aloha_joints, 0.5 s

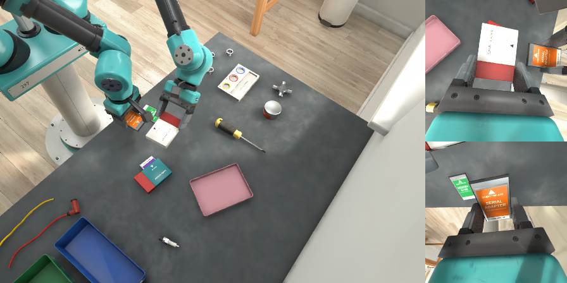R joints -23 44 100 -25 48 31, 625 -51 937, 0 0 -100, 19 -98 0, 53. L joints -11 51 74 35 47 87, 739 22 955, 14 -73 -67, -98 -19 0, 70. Camera 1104 -303 1708, -26 40 -88, 77 64 7
[-0.187, 0.893, 1.284, 0.617, 0.819, 1.527, 0.74, -0.404, 0.762, 1.741, -0.443, 0.829, 0.544, 0.56]

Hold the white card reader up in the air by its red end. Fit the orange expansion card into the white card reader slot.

[-0.189, 0.897, 1.279, 0.627, 0.828, 1.516, 0.64, -0.401, 0.779, 1.703, -0.435, 0.843, 0.539, 0.46]
